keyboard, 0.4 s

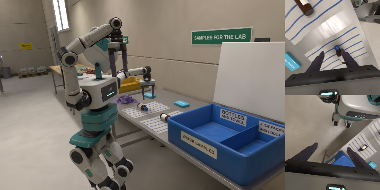R -140 194 1155, 1 100 0, 37 0 93, 128. L 15 548 1772, 0 100 8, -100 0 -10, 72. Base. Camera 687, -2 28 96, 100 7 0

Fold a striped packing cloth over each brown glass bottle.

L> a1 w1 B 2 0 5.0
